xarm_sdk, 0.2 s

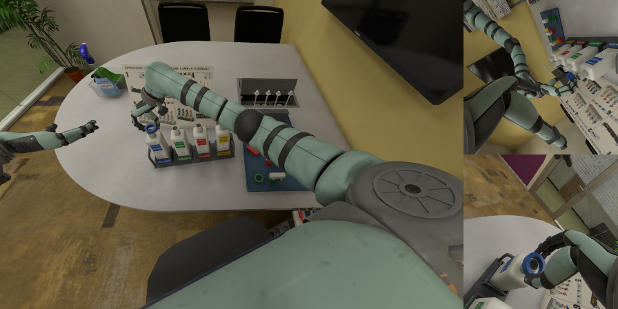R 571 75 224, -2 0 -100, 31 95 -1, 35, tips 12 14 104, 20 61 105, 6 62 105. L 517 226 341, 87 -35 -34, 37 93 0, 81, tips 13 10 103, 18 -89 104, 3 -90 105. Base. Head -24 53. Camera 104 -27 650, 49 -25 -84, -40 -92 4
right.set_servo_cartesian([571.2, 75.1, 223.6, -179.7, -1.0, 161.7])
right.set_gripper_position(373)
right.move_thumb(12.0, 13.6, 104.3)
right.move_index(20.0, 61.2, 105.3)
right.move_middle(5.5, 62.0, 104.8)
left.set_servo_cartesian([516.8, 225.6, 340.6, -179.5, 70.0, 158.8])
left.set_gripper_position(850)
left.move_thumb(12.8, 10.4, 103.3)
left.move_index(17.8, -89.0, 104.3)
left.move_middle(3.4, -89.5, 105.2)
base.move(0.0, 0.0, 0.0)
head.move(-23.7, 52.6)

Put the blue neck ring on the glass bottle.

right.set_servo_cartesian([581.9, 82.7, 219.5, -180.1, -0.1, 160.5])
right.set_gripper_position(216)
right.move_thumb(13.5, 24.6, 103.0)
right.move_index(19.5, 55.6, 104.3)
right.move_middle(5.4, 56.7, 103.2)
left.set_servo_cartesian([516.4, 225.4, 340.8, -179.7, 70.1, 158.6])
left.move_thumb(12.7, 10.3, 103.3)
base.move(0.1, -0.1, 0.0)
